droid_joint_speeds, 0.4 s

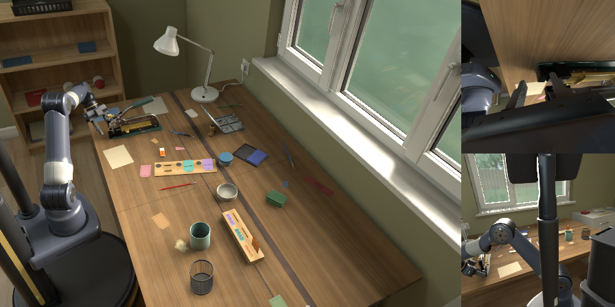R joints -56 45 62 -27 100 134, 398 328 796, 15 -59 -79, 97 25 -1, 50. Torso joints 266. Base. Camera -30 -1145 1929, 49 57 -66, 79 -62 5

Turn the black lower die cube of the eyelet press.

[0.01, 0.00, 0.06, 0.00, -0.06, 0.02, 0.55, 0.000, 0.000, 0.000, 0.000]
